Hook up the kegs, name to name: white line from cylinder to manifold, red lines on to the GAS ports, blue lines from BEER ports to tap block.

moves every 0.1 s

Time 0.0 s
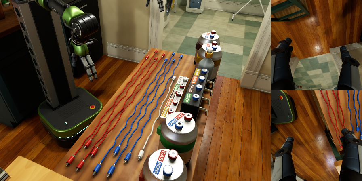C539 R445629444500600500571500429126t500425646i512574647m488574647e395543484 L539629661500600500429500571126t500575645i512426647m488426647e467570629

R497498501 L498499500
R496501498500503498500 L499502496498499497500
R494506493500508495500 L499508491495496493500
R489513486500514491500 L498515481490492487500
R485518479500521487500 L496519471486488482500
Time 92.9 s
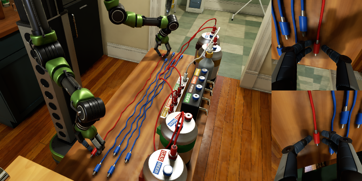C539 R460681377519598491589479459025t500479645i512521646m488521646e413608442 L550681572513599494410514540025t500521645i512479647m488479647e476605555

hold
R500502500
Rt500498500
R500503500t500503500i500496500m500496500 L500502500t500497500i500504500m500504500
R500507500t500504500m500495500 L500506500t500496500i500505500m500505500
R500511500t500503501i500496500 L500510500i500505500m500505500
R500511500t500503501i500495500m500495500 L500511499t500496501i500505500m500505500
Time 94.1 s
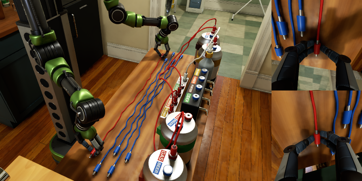C539 R460682377518598491589480459012t500487642i512516646m488515646e414608441 L550682572512599495409513540013t500516643i512486646m488487646e477605556

Rm500476489 Lt500473486i500524488m500523488
Li500523489
Rt500523488
Lt500475488
R502505500500500499500 L501505499
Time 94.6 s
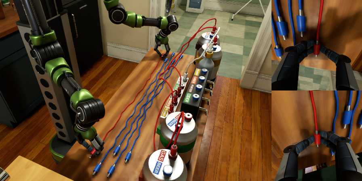C539 R460682377519598491589479459010t500488641i512515646m488515646e413608441 L550682572512599494410514541011t500514642i512486646m488487646e477605556

R500495502499501496500 L496496499497499497500
R498481505498503492500 L488486499495499494500
R497464510497507484500 L474475495489497489500
R497448515497511477500 L460467490484496485500
R500439520499514471500 L450464478479495483500
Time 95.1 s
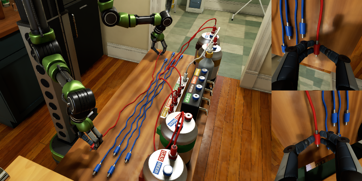C539 R460672380534593486580463453010t500487642i512515646m488515646e408609449 L543676570524596484411528535011t500514642i512486646m488487646e464608555

R506435522500517468500 L448464465477494483500
R515435521502518467500 L455465450475494485500
R522437519504519467500 L463466438475494488500
R528440516505518469500 L473467431474495492500
R533443515506518470500 L479468427473495495500
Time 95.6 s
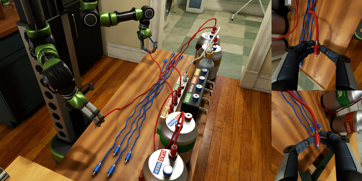C539 R466649387563574477549439437010t500487642i512515646m488515646e399607463 L528663551541582460415550517011t500514642i512486646m488487646e437607548

R537446513507517470500 L485468426472495498500
R540448512507517471500 L489468426471495500500
R544451509508517471500 L493468425471495501500
R550453507509517470500 L497469424470494502500
R557455504511517469500 L502472423469492502500
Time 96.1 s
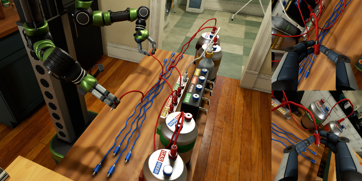C539 R486627390581546464503435424010t500487642i512515646m488515646e395606468 L525650518546560435416552488011t500514642i512486646m488487646e428606549

R562457502512517468500 L507475424467489502500
R566461499513518468500 L513480428466485501500
R569467497513518468500 L519485434466482501500
R570474495513518469500 L527492442467480501500
R569480493512517469500 L535498450468479500500
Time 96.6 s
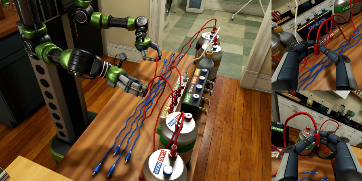C539 R512612389584519449460457419010t500487642i512515646m488515646e395607462 L532642491561530427422538451011t500514642i512486646m488487646e427605555

R568488490512517471500 L543507457470478500500
R568495487512517472500 L550515462472478500500
R567502484512517475500 L555522466475479501500
R564508483512517478500 L558527468477481502500
R555516483511514483500 L554530473481484502500
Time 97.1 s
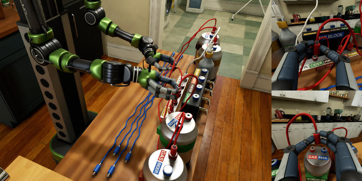C539 R538611382574500432433488427010t500487642i512515646m488515646e407608450 L552648477579506439439514422011t500514642i512486646m488487646e443608555

R544523485509512488500 L546532479485488501500
R529527488506508494500 L533530487491491501500
R516525491 L520525493495495500500
R507517495502503499500 L509516497
R502509498 L503508499499499500500
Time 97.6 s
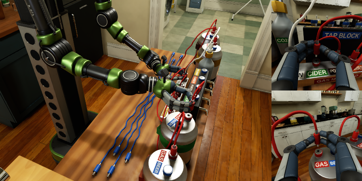C539 R548620378567500426426499433010t500487642i512515646m488515646e419607444 L563658472585500447447504415011t500514642i512486646m488487646e461608547

hold
R499501501500500500500
hold
hold
hold
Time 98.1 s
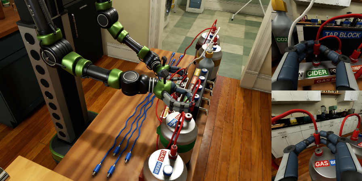C539 R548620378567500425425499433010t500487642i512515646m488515646e420607444 L564658472585500447447504415011t500514642i512486646m488487646e462608547

R499499500
hold
R499498501
hold
hold
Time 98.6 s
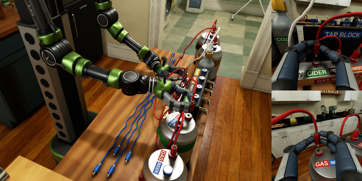C539 R548620378567500425425499433010t500487642i512515646m488515646e420607444 L564658472585500447447504415011t500514642i512486646m488487646e462608547

L499499500
hold
hold
hold
hold
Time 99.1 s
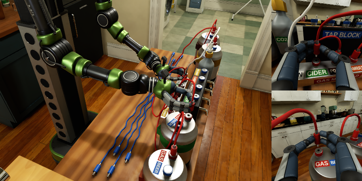C539 R548620378567500425425499433010t500487642i512515646m488515646e420607444 L564658472585500447447504415011t500514642i512486646m488487646e462608547

R499499500 Lt500477489i500521490m500520490
Lt500483493i500517493m500516493
Li500516493
hold
hold
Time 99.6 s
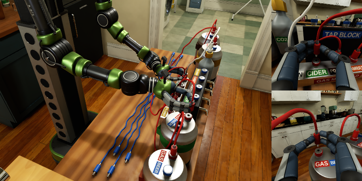C539 R548620378567500425425499433010t500487642i512515646m488515646e420607444 L564658472585500447447504415011t500515643i512486646m488487646e462608547

hold
hold
R498504501 L499505501
R497508502 L499509501
R497511502500499500500 L499512501
R498511501 L499511500
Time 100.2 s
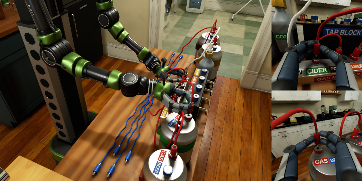C539 R547623378567500426426499433010t500487642i512515646m488515646e420607444 L564661472585500447447504415011t500515643i512486646m488487646e463607546

R499510501 L499510500
R499510500 L499510500
hold
hold
Lt500479491i500519492m500518492
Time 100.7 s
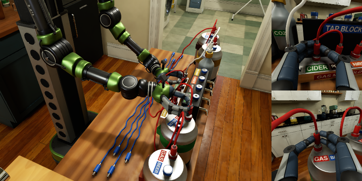C539 R547625378567499426426499433010t500487642i512515646m488515646e420607444 L563664472585499447447504415011t500515643i512486646m488487646e466607544

Lt500477489i500521490m500521490
Lt500474487i500523489m500523489
hold
R499503501 L499503501
R499505501 L499505501
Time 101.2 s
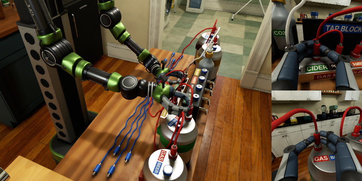C539 R547625378567499426426499433010t500487642i512515646m488515646e421607444 L563664472585500447447504415011t500514643i512486646m488487646e467607544

R499508501 L499508500
R500511500 L500510500
R499512500 L499512501
R499514500 L499514501
R500516500 L499515501
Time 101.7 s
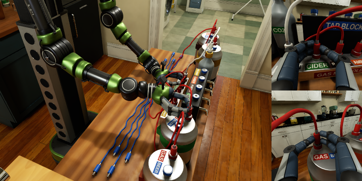C539 R547627379567498426426499433010t500487642i512515646m488515646e422607443 L563666472585498447447504415011t500514643i512486646m488487646e470606543

R500515500 L500513500
R500512500
hold
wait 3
R499505500501500501500 L499506501501500501500
R499501501500500500500t500518491i500483492m500482492 L499501500500500500500t500475487m500523489
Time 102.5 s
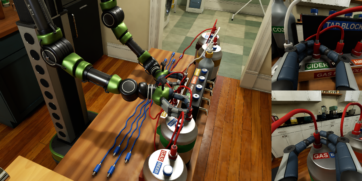C539 R547628379567498426426499433010t500487642i512515646m488515646e422607443 L563666472585498447447504415011t500514643i512486646m488487646e472605542

R499500501t500506498i500494498m500494498 L499500500t500482492i500517493m500516493
R499500501t500499500i500501500m500501500 Lt500497499i500503498m500502498
Rt500498500i500502500m500502500 Lt500508502i500493500m500493500
Rt500497500i500503500m500503500 Lt500509503i500492500m500491500
Lt500510503i500492500m500491500
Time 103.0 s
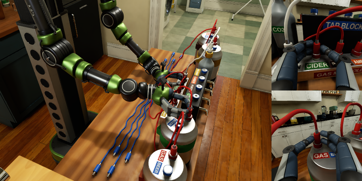C539 R547628379567498426426499433016t500485642i512518646m488518647e421607444 L563666472585498447447504415020t500519644i512482646m488482646e470606543

Rt500498500 Lt500505502i500493501m500495501
Lt500501500m500499500
Rt500501500
Rm500500499 Li500497500m500501500
Rt500502500
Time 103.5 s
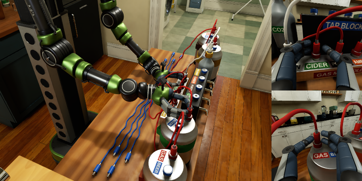C539 R547628379567498426426499433018t500484642i512519646m488519646e421607444 L563666472585498447447504415029t500523645i512476646m488478646e470606543

R499499500 Li500498500
R498499501 L498499502
R492497508 L490498506i500499500
R484495516 L481496512i500500501
R472490523498498501500i500501500 L468492518502502499500
R463484525496495502500t500496502i500502500m500502501 L459489522504505499500i500501500
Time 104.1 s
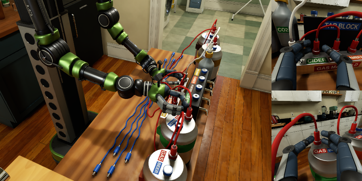C539 R542626383568498427427498432017t500485642i512520646m488519646e416608446 L557665475584498446446505416029t500523645i512476647m488478647e463607546

R456481524494492504500t500494503 L453487524506508499500i500502500
R453481521493490506500t500493503i500502500 L452487524508510498500
R450482519492487511500t500495502m500502500 L451488525511513497500
R447483519491485515500t500496501m500501500 L450488528513516497500
R445485517489483520500 L451489531516518497500
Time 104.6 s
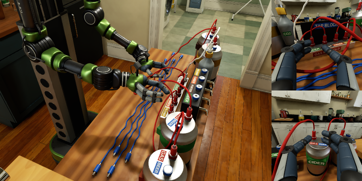C539 R524619392579500439440483422027t500477645i512522646m488522647e397608456 L538660485574504433434517427028t500523645i512478647m488478647e441608555

R443487515489483523500t500499500i500499500m500499500 L453491534518520497500i500501500
R443492510488483525500t500501500 L458494536519520497500t500496499i500504499m500503499
R443497504488484526500 L464497538520520498500t500500501i500501500m500501500
R442503497488484527500 L471498543522520498500t500496499i500504499m500503499
R441508490487484528500 L478499548524519498500t500501500i500499500m500500501
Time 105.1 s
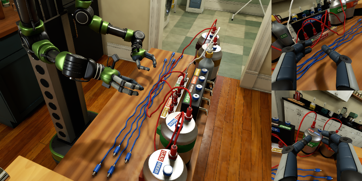C539 R502617395588520457470454417026t500478645i512521646m488521647e390606468 L523659499555521419419536455024t500521645i512480646m488480646e428606552

R437516483486484529500 L485501557527517498500
R434522477485484530500 L491502564530514498500
R434530472485484531500 L498503571532511498500t500501501
R436537468485483532500 L504504575534508497500
R442544464485483533500 L511506576535506497500
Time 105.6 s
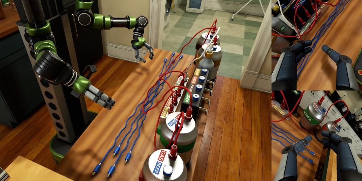C539 R477628386582548469511433426026t500478645i512521646m488521646e398606468 L520661525543552426415551487026t500522646i512479647m488479647e430606546

R448550461486483533500 L517507575536504497500
R457553460488482533500 L525508570537503497500
R466556459489481534500 L531509563536503498500
R477557460492480535500 L539510552535503500500
R488558462494480535500 L544511541534503502500
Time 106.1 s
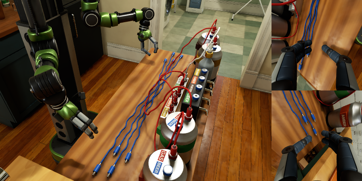C539 R461650370561576477556439445026t500478645i512521646m488521646e405608454 L531665551541580456416552516026t500522646i512479647m488479647e438608548

R498555466497481535500 L549511527532503505500
R506551470499482533500 L550511516529503507500
R509543477500485528500 L543511506524503507500
R509534485501489521500 L533511500518502506500
R505522492 L519508498
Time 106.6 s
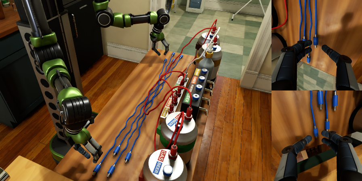C539 R462669360531594487585466460026t500478645i512521646m488521646e415607436 L547670557533593485413536535026t500522646i512479647m488479647e457608552

R502511497500497506500 L509504499
hold
hold
hold
hold
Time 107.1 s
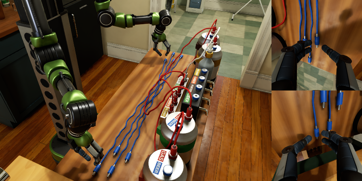C539 R462671360528595487587469462026t500478645i512521646m488521646e417606433 L549671556532594487413535536026t500522646i512479647m488479647e460608552

hold
hold
hold
R499500501
hold
hold
